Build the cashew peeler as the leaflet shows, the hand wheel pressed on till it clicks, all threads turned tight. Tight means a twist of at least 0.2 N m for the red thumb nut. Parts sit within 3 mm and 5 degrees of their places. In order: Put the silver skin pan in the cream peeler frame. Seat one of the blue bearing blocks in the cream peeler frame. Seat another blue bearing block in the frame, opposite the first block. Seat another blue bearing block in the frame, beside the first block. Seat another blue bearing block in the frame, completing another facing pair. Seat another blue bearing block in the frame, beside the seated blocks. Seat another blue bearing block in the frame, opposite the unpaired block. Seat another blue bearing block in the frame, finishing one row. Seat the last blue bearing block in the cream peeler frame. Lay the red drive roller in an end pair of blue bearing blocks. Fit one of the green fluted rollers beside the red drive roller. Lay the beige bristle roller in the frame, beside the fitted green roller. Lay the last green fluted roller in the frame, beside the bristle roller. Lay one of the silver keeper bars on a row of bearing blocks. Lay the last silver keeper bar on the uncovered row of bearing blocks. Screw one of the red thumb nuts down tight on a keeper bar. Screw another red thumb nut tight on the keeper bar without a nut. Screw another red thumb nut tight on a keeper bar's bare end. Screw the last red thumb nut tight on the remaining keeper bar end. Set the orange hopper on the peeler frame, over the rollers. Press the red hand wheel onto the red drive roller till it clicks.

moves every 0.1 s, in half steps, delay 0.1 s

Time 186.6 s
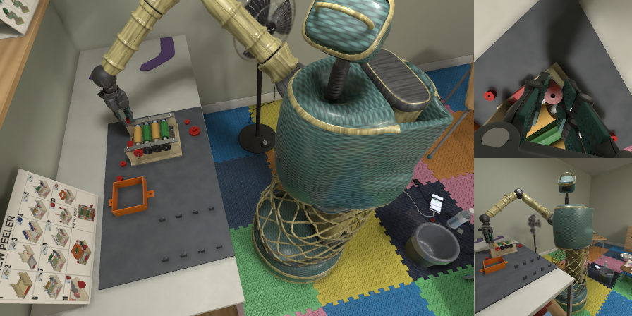C553 R364719470499600500572501569022e455590506

R499496498502616499500
R499496498500618497500e497476414
R499496498503618497500
R499496498503616497500e496486407
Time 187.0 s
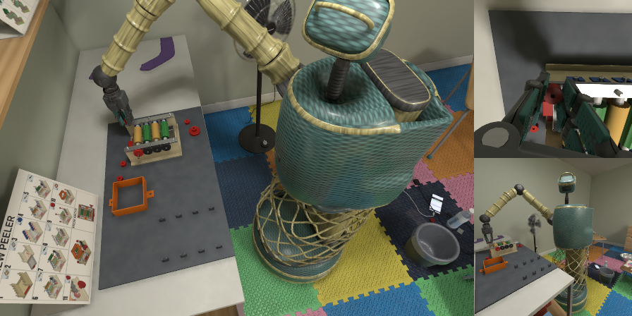C553 R364719470499600499599501486022e455584488

R499496498502602499500
R499496498502558499500
hold
hold
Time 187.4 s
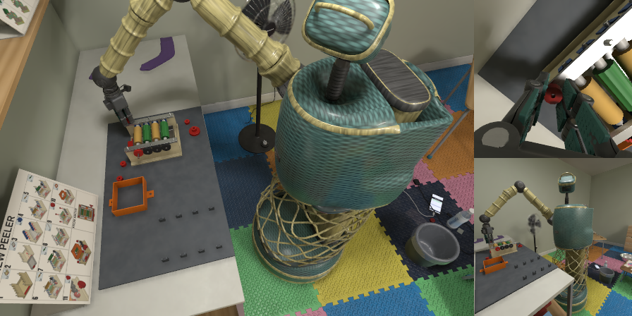C553 R364719470500600500567500426022e455582472

R500496500500450500510
R502496499500400500508e503508580
R502498499500382500500
R501500502500380500500e501520592
